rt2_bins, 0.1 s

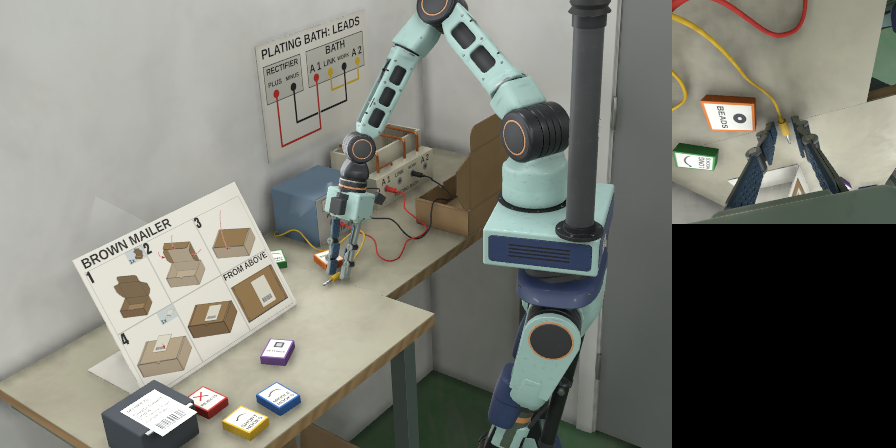R 461 58 27, 12 32 -94, -94 33 -1, 29. Base. Camera -263 1684 993, 37 -82 -43, -93 -37 -8

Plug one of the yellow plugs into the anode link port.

0 128 128 128 128 128 128 202 128 128 128
